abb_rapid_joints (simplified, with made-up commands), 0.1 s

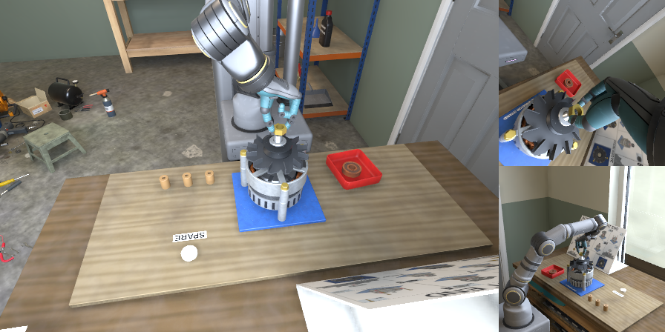R joints 40 24 38 68 22 100 -99, 455 -5 210, 0 0 -100, -13 99 0, 10, tips 13 23 104, 13 55 105, 5 38 53. Torso joints 404. Base. Camera 913 -127 527, -74 10 -67, 14 99 -1
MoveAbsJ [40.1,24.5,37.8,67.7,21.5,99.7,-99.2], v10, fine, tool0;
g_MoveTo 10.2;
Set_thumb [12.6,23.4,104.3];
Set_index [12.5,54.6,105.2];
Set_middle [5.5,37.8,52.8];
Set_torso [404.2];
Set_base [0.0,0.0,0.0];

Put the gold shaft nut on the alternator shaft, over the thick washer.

MoveAbsJ [40.4,24.6,37.7,68.7,21.7,99.2,-99.8], v40, fine, tool0;
g_MoveTo 0.0;
Set_thumb [13.6,37.1,100.4];
Set_index [14.7,41.8,101.3];
Set_middle [5.5,37.4,53.5];
Set_base [-0.1,0.1,0.0];
